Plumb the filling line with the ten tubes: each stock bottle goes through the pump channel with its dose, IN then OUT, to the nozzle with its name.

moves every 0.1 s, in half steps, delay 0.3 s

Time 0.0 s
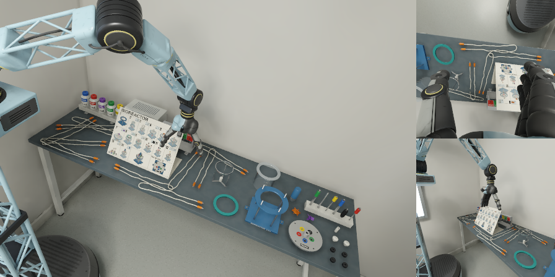C538 R506710496500600499404501529152t500408676i530590678m500590678r470590678e452560435

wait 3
R500498500e498502498
Re495504497
hold
Re493506497
Re493508495
Re493510493
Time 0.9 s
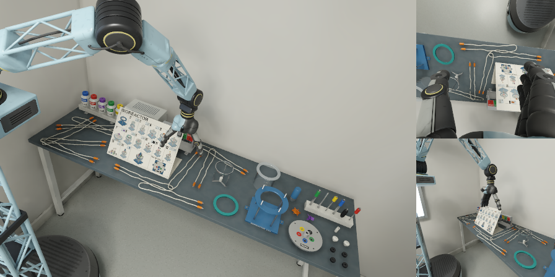C538 R506710496500600499404501529152t500408676i530590678m500590678r470590678e451560435

Re491508495
Re491512493
Re489512494
Re489514494
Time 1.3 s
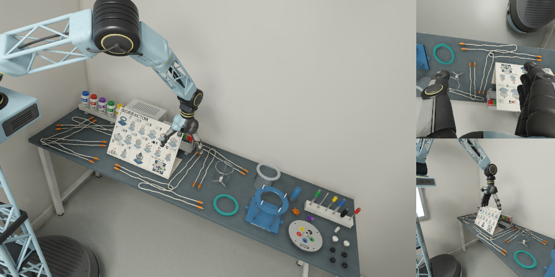C538 R506710496501600499404501529152t500408676i530590678m500590678r470590678e450562434

R500498500e487516492
Re487516492
Re487516492
Re487518494
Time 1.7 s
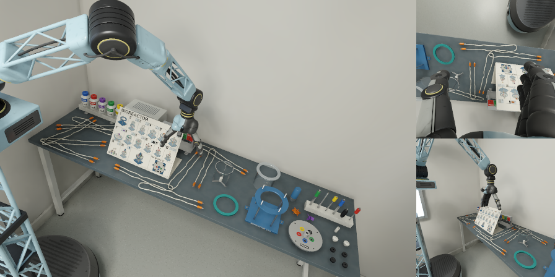C538 R506710496500600499404501529152t500408676i530590678m500590678r470590678e448564433

Re485518494
Re485520492
Re485522492
Re485522492
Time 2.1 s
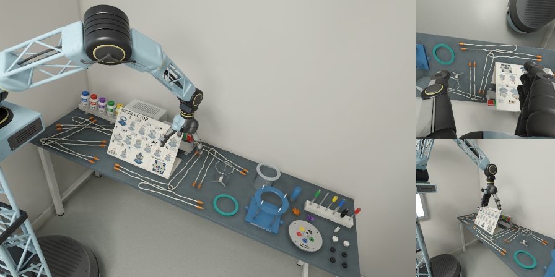C538 R506710496501600499404501529152t500408676i530590678m500590678r470590678e445568431

Re485522494
Re485522494
Re485522494
Re485522494
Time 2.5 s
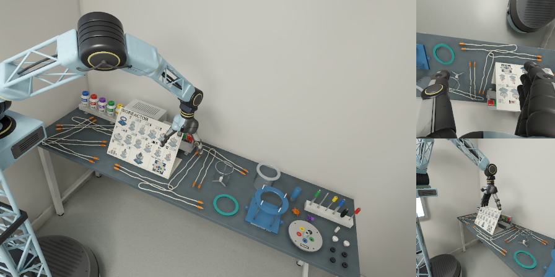C538 R506710496501600499404501529152t500408676i530590678m500590678r470590678e442572430

R500500500e485522494
Re485522496
Re485524496
Re485524496
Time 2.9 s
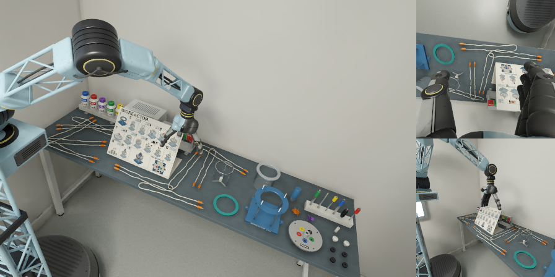C538 R506710496501600499404501529152t500408676i530590678m500590678r470590678e438577428

Re485524496
Re485524496
Re485526496
Re485526496
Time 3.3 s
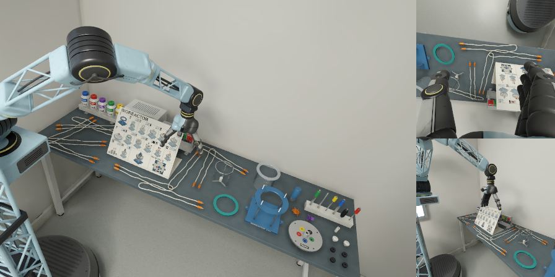C538 R506710496501600499404501529152t500408676i530590678m500590678r470590678e435582427

Re488524498
R500502500e489522498
Re492518499
Re492516499
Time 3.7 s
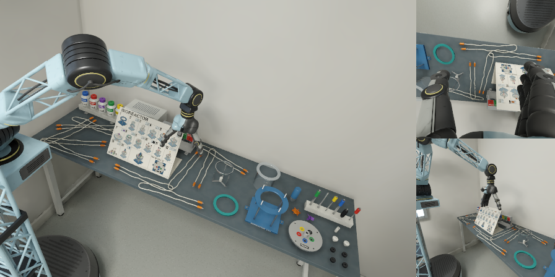C538 R506710496501600499404501529152t500408676i530590678m500590678r470590678e432587427

Re494512499
Re496512499
hold
Re496508501
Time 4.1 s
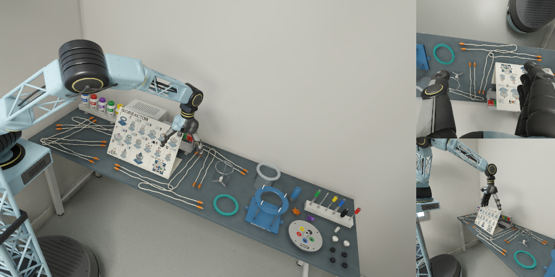C538 R506710496500600499404501529152t500408676i530590678m500590678r470590678e429591426

hold
hold
R500500500
hold
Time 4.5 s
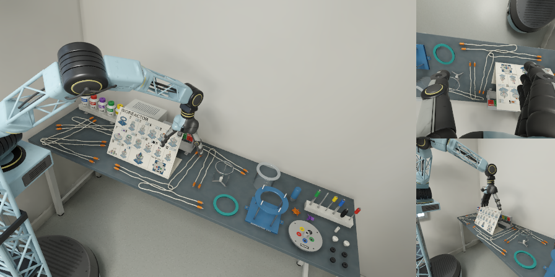C538 R506710496500600499404501529152t500408676i530590678m500590678r470590678e428592426

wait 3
R498502502500498500500
R499502504500496498500
R497504507499492496500
R495506507499490494500
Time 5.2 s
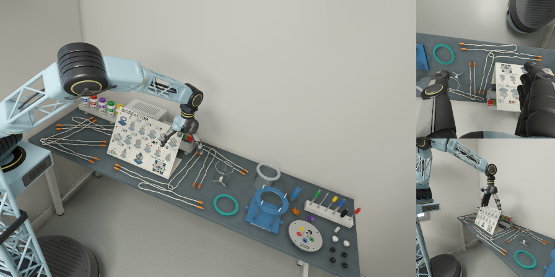C538 R506710496500600499404501529152t500408676i530590678m500590678r470590678e428593426

R494508511499486494500
R494510515499482492500e492490511
R491512518498478490500e488488516
R491510522498474488500e486486516
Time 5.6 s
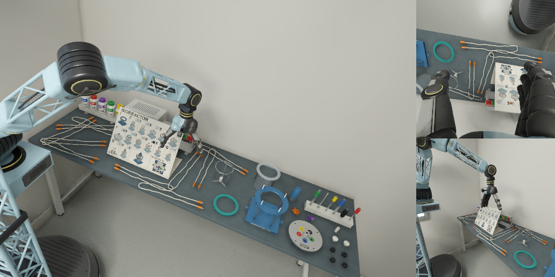C538 R506711497503600499403503524152t500408676i530590678m500590678r470590678e428592427

R490510524498472486500e486486516
R492510528497468484500e485484519
R491508532497464482500e483482523
R494504535495460481500e480480528
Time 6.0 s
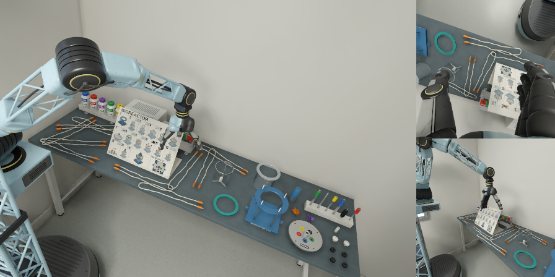C538 R504713501510600499401510508152t500408676i530590678m500590678r470590678e426590430

R498500537494458479500e479478530
R501494542494456477500
R501486544492456475500
R502480548492454473500e471478535
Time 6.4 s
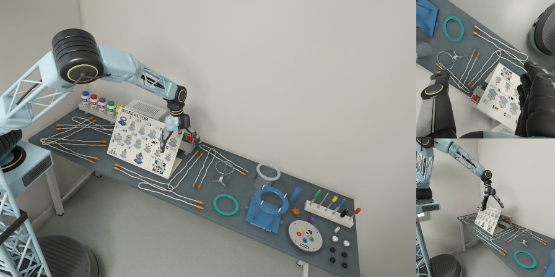C538 R503715508522597500404522482152t500408676i530590678m500590678r470590678e423587434

R503476554492454473500e469476535
R501472557492454473500e469478535
R498468561492452473500e467476534
R494464564492450473500e465476534
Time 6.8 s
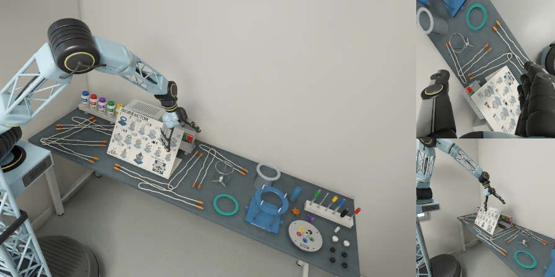C538 R504712517539592505421536450152t500408676i530590678m500590678r470590678e418582441

R487460569490450473500e465476532
R479460572490448473500e463478532
R471462574490446473500e460478531
R462462575488444476500e458478529
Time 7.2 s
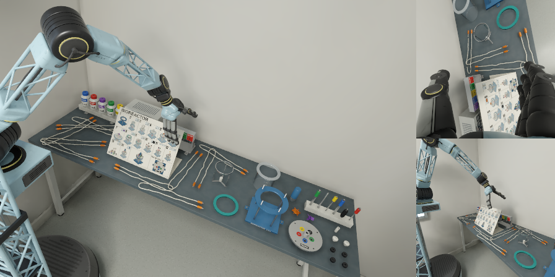C538 R504706531552584515452544424152t500408676i530590678m500590678r470590678e411578448

R451462575488444476500e456478527
R441466574486442476500e455478523
R432470570484442478500e455480522
R425472565484440478500e455480520
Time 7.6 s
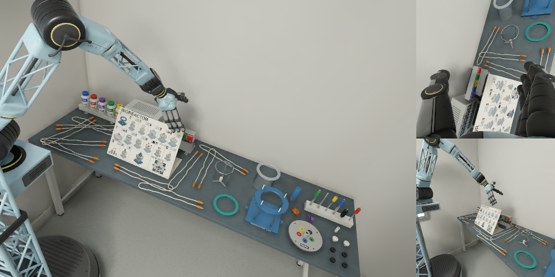C538 R499697547558575531495541409152t500408676i530590678m500590678r470590678e403573455

R421478560485440480500e456480517
R416484556483440481500e460484515
R415488550481438483500
R414494544481438485500
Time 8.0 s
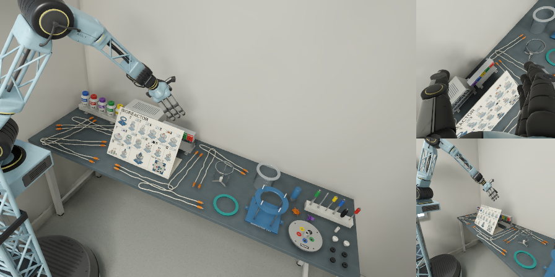C538 R485690563554570547541527413152t500408676i530590678m500590678r470590678e393568460

R417496540481438485500
R424506533482440487500e489498508
R430510530480440489500e498500511
R437512524480440489500e503504516
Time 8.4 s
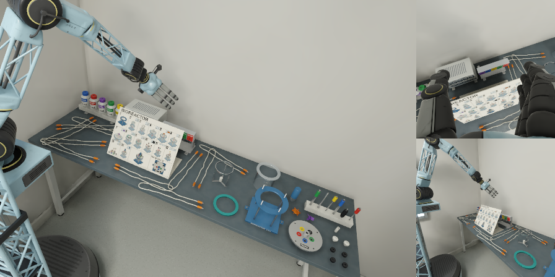C538 R466688574539571559578508438152t500408676i530590678m500590678r470590678e384565463

R444516517480440491500
R453522510479442493500
R464524502477444494500
R471524497477446494500
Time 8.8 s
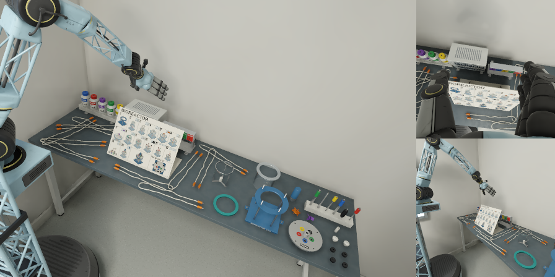C538 R452689580522576561596494473152t500408676i530590678m500590678r470590678e382565466

R478524489477448494500
R487524484477450496500
R494524479477452496500e530520521
R502522473475456496500e528522522
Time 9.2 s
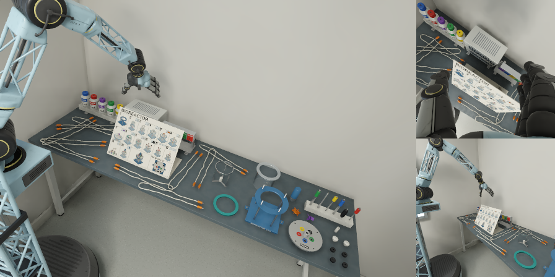C538 R441695581500586551597487522152t500408676i530590678m500590678r470590678e385568471

R507520470475458496500e522520523
R509518468475460496500e520520525
R513514468475464496500e518518523
R517512467477468496500e516516522
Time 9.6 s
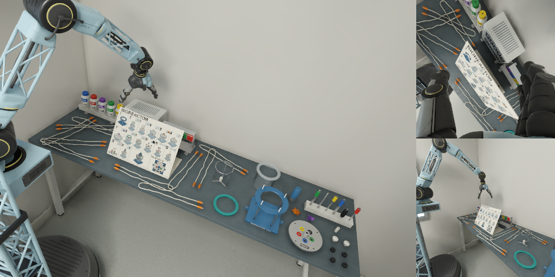C538 R439699577489593535584489553152t500408676i530590678m500590678r470590678e391572476

R519508469477470496500e513516520
R519506469477474496500
R521504470479476497500
R522502472481478497500
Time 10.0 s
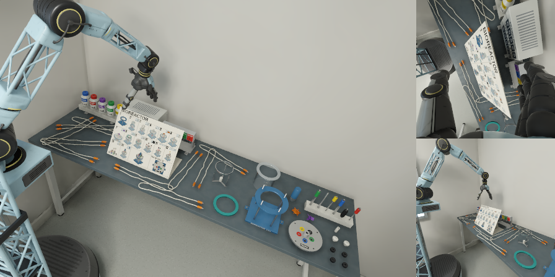C538 R442703569485598512563500578152t500408676i530590678m500590678r470590678e395575480

R520502474483480497500
R519498477483484497500
R517498479486486498500e510510511
R516498483488488498500e511510508
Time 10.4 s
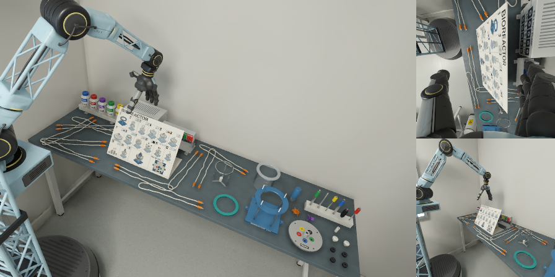C538 R446704561487599494548511587152t500408676i530590678m500590678r470590678e397579484

R514498486489492498500
R508498489491494497500
R505498493494494499500
R505498495
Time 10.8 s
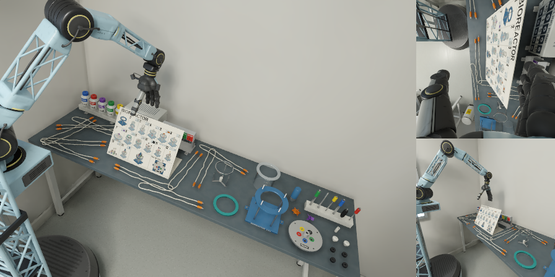C538 R450704557490598483538520590152t500408676i530590678m500590678r470590678e399581487

hold
hold
R498500500
hold
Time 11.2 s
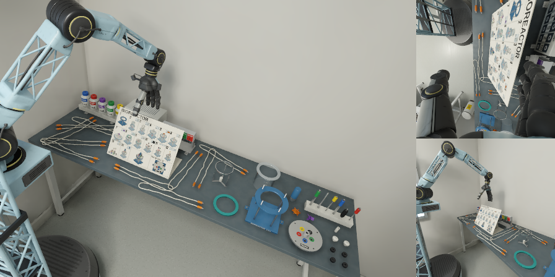C538 R452704555491597478535524591152t500408676i530590678m500590678r470590678e399581488

hold
R503504506498500500500t500504500i500496500m500496500r500496500
R507512515496500501500t500505500i500495500m500495500r500495500
R509524529494500501500
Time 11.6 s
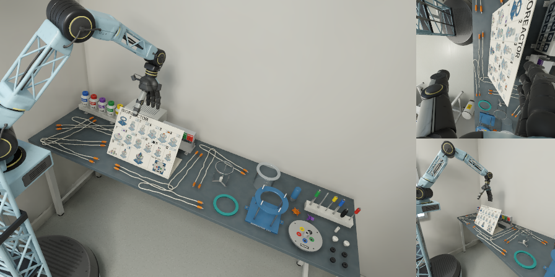C538 R452704555491597478535524591152t500408676i530590678m500590678r470590678e399581488

R512532535492500501500t500504500i500496500m500496500r500496500
R515536540492500503500t500504500i500496500m500496500r500496500
R518540548492500503500i500496500m500496500r500496500
R518542550490500504500t500503500i500496500m500496500r500496500
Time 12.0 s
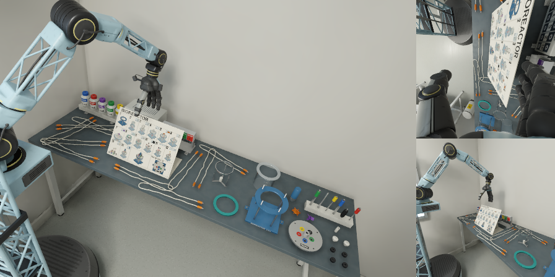C538 R453706558491596475535526590150t500412676i530585678m500585678r470585678e401585492

R518542550490498504500t500503499i500496499m500496499r500496499
R518544548490498502500i500496499m500496499r500496499
R518546546492500501500t500503500i500496500m500496500r500496500
R511554533494500501500t500503500i500495500m500495500r500495500
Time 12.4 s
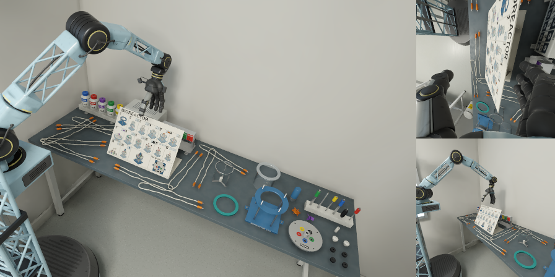C538 R457714567488594469534533588141t500416676i530580679m500580679r470580679e408598503

R504560513494500501500t500504500i500494500m500494500r500494500
R497562494t500504500e516534512
R493560479500500500500t500504500i500495500m500495500r500495500
R491552471t500504500i500494500m500494500r500494500
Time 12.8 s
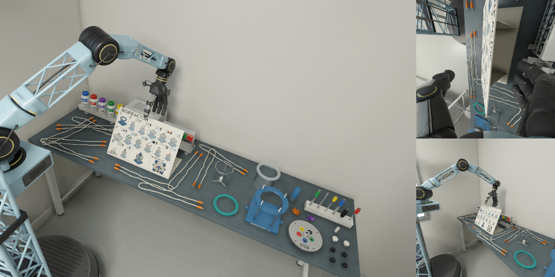C538 R460723576486592464533539586134t500419676i530576678m500576678r470576678e412613514

R490542475i500494500m500494500r500494500
R491536481t500504499i500494500m500494500r500494500
R493528485500500500500t500504499i500494500m500494500r500494500
R496516488t500505499i500494500m500494500r500494500
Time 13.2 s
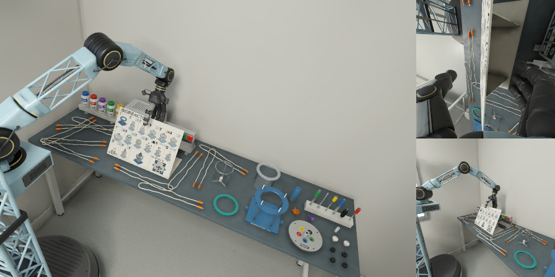C538 R459737573486591461533541585121t500424676i530569678m500569678r470569678e415618515

Rt500505500i500494500m500494500r500494500
Rt500505500i500494500m500494500r500494500
Rt500506500i500494500m500494500r500494500
Rt500506500i500494500m500494500r500494500
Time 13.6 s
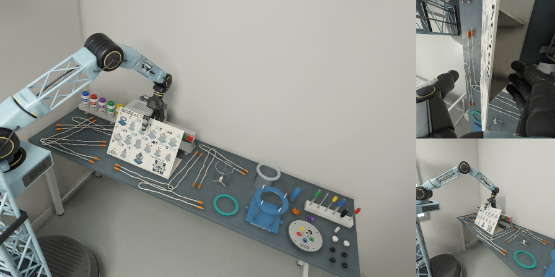C538 R458743570486591461533541585109t500429676i530561678m500561678r470561678e415618515

Rt500506500i500495500m500495500r500495500
Rt500506500i500495500m500495500r500495500
Rt500506500i500495500m500495500r500495500
Rt500506500i500495500m500495500r500495500
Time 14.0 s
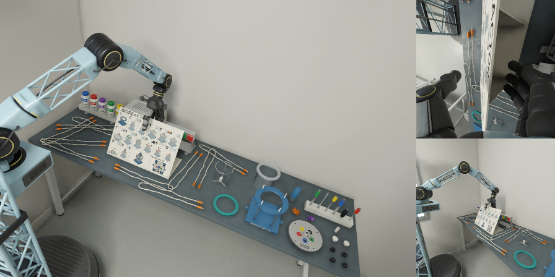C538 R458743570486591461533541585098t500434675i530555678m500555678r470555678e415618515

Rt500506500i500495500m500495500r500495500
Rt500505500i500495500m500495500r500495500
Rt500506500i500495500m500495500r500495500
Rt500506500i500495500m500495500r500495500
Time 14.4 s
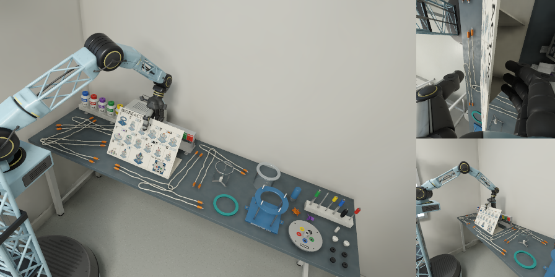C538 R458743570486591461533541585086t500440675i530550678m500550678r470550678e415618515

Rt500505500i500495500m500495500r500495500
Rt500505500i500495500m500495500r500495500
Rt500505500i500495500m500495500r500495500
Rt500505500i500495500m500495500r500495500
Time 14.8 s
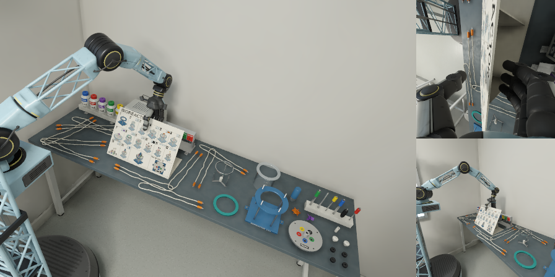C538 R458743570486591461533541585073t500447675i530544678m500544678r470544678e415618515

Rt500505500i500495500m500495500r500495500
Rt500505500i500495500m500495500r500495500
Rt500505500i500495500m500495500r500495500
Rt500505500i500495500m500495500r500495500
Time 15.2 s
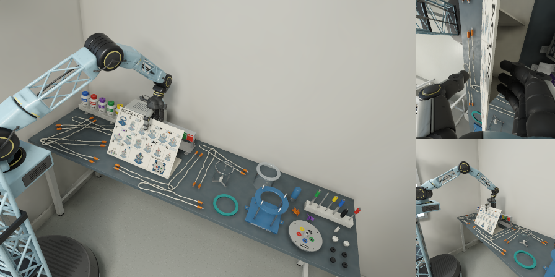C538 R458743570486591461533541585064t500452675i530539678m500539678r470539678e415618515

Rt500505500i500495500m500495500r500495500
Rt500505500i500495500m500495500r500495500
Rt500505500i500496500m500495500r500495500
Rt500505500i500496500m500496500r500496500
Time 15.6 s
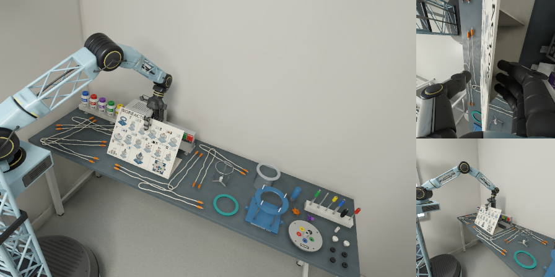C538 R458743570486591461533541585053t500457676i530533678m500533678r470533678e415618515

Rt500505500i500496500m500496500r500496500
Rt500505500i500496500m500496500r500496500
Rt500505500i500496500m500496500r500496500
Rt500505500i500496500m500496500r500496500
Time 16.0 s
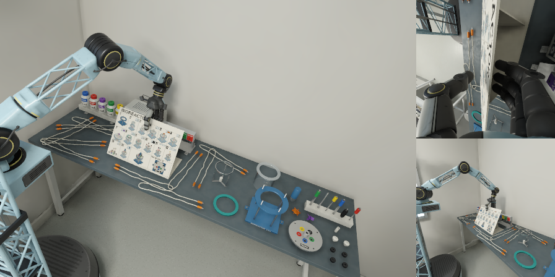C538 R458743570486591461533541585041t500462676i530527678m500527678r470527678e415618515

Rt500504500i500496500m500496500r500496500
Rt500504500i500496500m500496500r500496500
Rt500504500i500496500m500496500r500496500
Rt500504500i500496500m500496500r500496500
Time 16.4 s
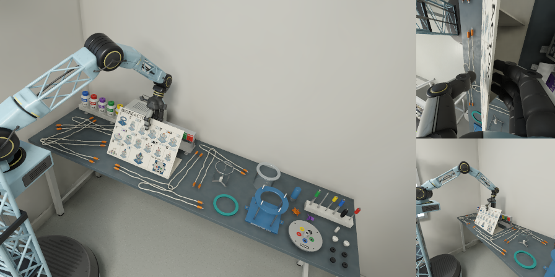C538 R458743570486591461533541585031t500468676i530523678m500522678r470522678e415618515

Rt500504500i500496500m500496500r500496500
Rt500504500i500496500m500496500r500496500
Rt500504500i500496500m500496500r500496500
Rt500504500i500496500m500496500r500496500
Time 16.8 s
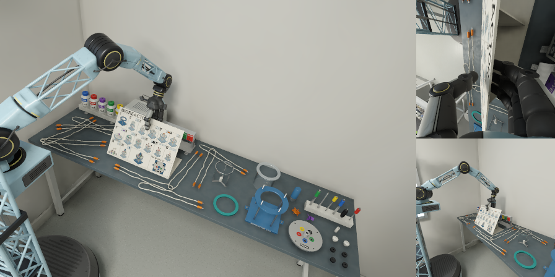C538 R458743570486591461533541585022t500472676i530518678m500518678r470518678e415618515

Rt500504500i500496500m500495500r500495500
Rt500504500i500495500m500495500r500495500
Rt500504500i500495500m500495500r500495500
Rt500504500i500495500m500496500r500496500
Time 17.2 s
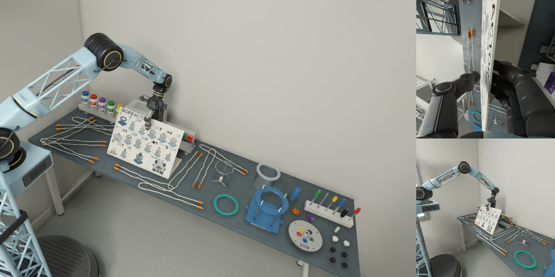C538 R458743570486591461533541585015t500476676i530514678m500514678r470514678e415618515

Rt500504500m500497500r500497500
Rt500504500
Rt500504501i500499500
Rt500501501
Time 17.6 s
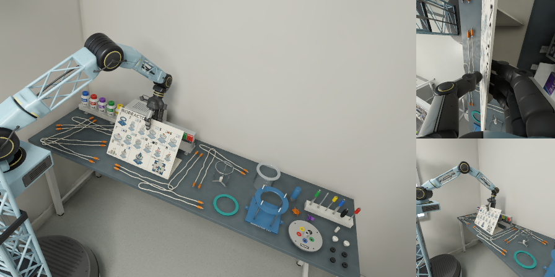C538 R458743570486591461533541585005t500481676i530509678m500509678r470508678e415618515

Rt500502499i500497499m500497499r500497499
Rt500506497i500495498m500495498r500495498
R500494498t500510495i500493497m500493497r500493497
R499488496t500512495i500492497m500493497r500493497
R499480494t500512495i500492497m500492497r500492497
R497476494
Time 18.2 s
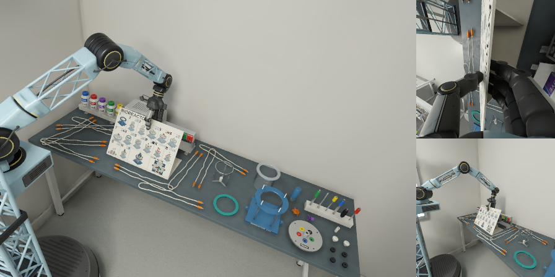C538 R458743570486591461533541585000t500484676i530507678m500507678r470507678e415618515

R497472492
R497472492t500513494r500493497
R497472492
R497476494
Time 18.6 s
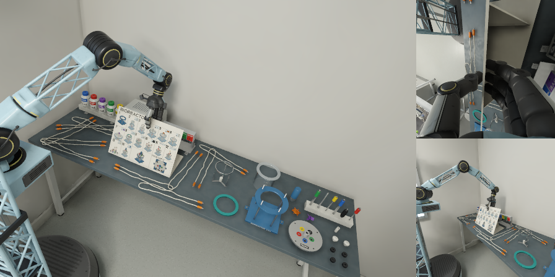C538 R458740569486591462533541585000t500484676i530506678m500506678r470506678e415615514

R497486496
hold
hold
hold
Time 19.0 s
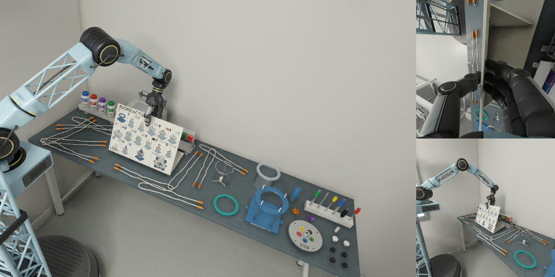C538 R457735567486591462533541585000t500484676i530506678m500506678r470506678e413611511

R509496492
R520496485
R531496477
R536496472
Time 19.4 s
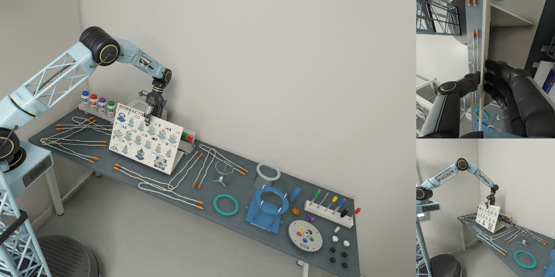C538 R457734567486591462533541585000t500484676i530506678m500506678r470506678e413611511

R545496464
R552496457
R554498457
R554502457
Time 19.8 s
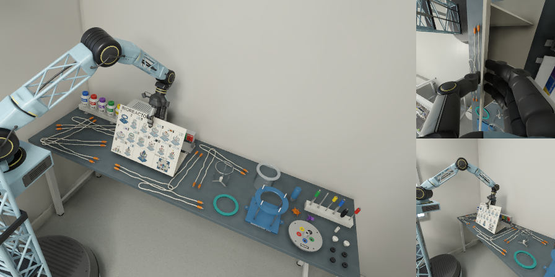C538 R463734563486591462533541585000t500484676i530506678m500506678r470506678e415611509

R550504459
R548506462e527512479
R540510469
R530516475
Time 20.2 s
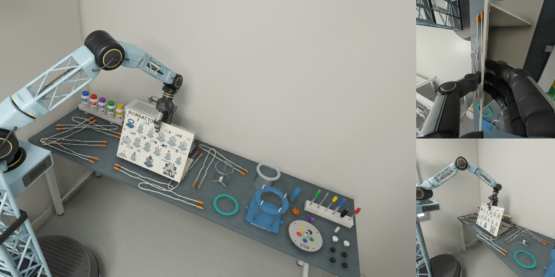C538 R472734555486591462533541585000t500484676i530506678m500506678r470505678e420612505

R516518487
R508518497
R508516511
R510516523
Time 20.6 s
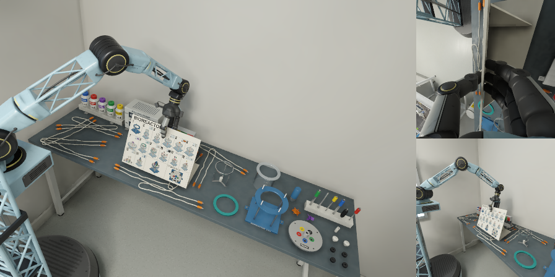C538 R483737547486591461533541585000t500484676i530506678m500506678r470505678e425614501

R511518529
R510518527
R507510515
R503504504
